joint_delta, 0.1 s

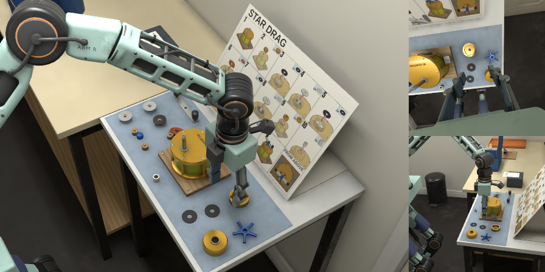R joints -6 42 -37 87 27 61 -40, 552 -169 903, -2 0 -100, 6 -100 0, 66. Torso joints 311. Base. Camera 116 -679 1857, 38 52 -76, 81 -58 1

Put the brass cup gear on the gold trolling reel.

R513563527436521492518500 B500500500
